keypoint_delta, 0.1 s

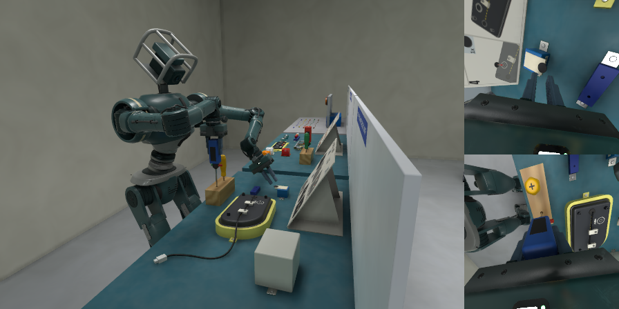R -87 290 1191, 0 100 0, 94 0 -35, 42. L 177 457 1254, 53 82 -20, -77 57 29, 19. Base. Camera 524, -1 25 97, 100 4 0

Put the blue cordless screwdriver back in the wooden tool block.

R501508501507500495488501501 L500500500 B500500500
